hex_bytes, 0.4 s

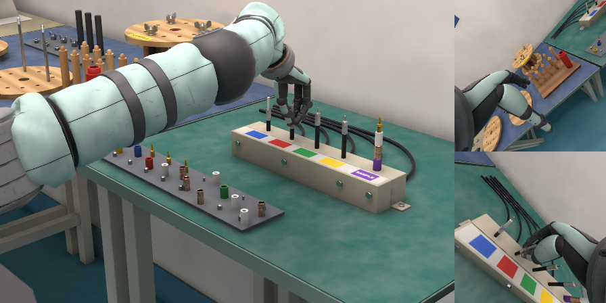R 105 454 1258, 1 100 0, 75 -1 66, 0, tips 12 33 104, 18 48 105, 3 40 103. L -520 254 1427, 0 100 0, -75 0 -66, 81, tips 13 10 103, 18 -89 104, 3 -90 105. Base. Camera 544, -1 38 93, 100 2 0

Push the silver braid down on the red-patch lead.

7FB8057B7800800800FD97EC76B83180C86F8267FE81A8008007FB802800800800000800800800800800800800800800800800800
